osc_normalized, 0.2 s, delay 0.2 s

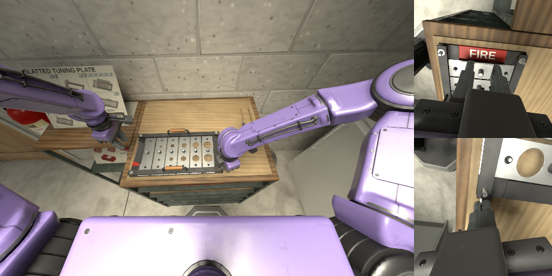R 331 -80 59, 0 0 -100, 93 37 0, 1. L 409 354 130, -1 0 -100, 100 -4 -1, 28. Base. Head 0 58. Camera 119 0 629, 53 0 -85, 0 -100 0

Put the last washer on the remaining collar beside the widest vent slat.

[-0.001, 0.000, 0.002, 0.000, 0.000, 0.000, 0.99, 0.000, 0.000, 0.000, 0.000, 0.000, 0.000, 0.40, 0.000, 0.000, 0.000, 0.000, 0.000]
